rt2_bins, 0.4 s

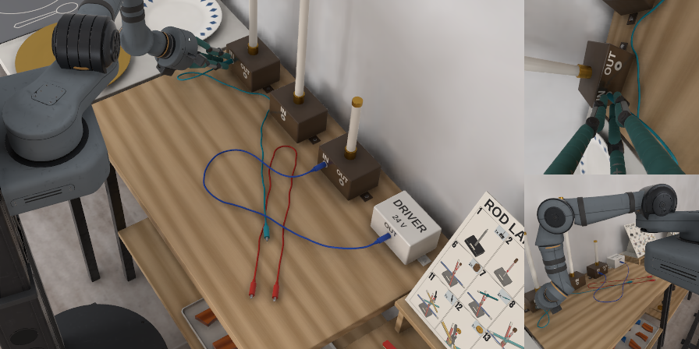R 545 436 54, 77 16 -62, -13 -91 -40, 15. Base. Camera 46 -1121 1523, 24 60 -76, 93 -36 1

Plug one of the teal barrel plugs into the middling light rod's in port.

0 121 127 127 127 132 129 254 128 128 128
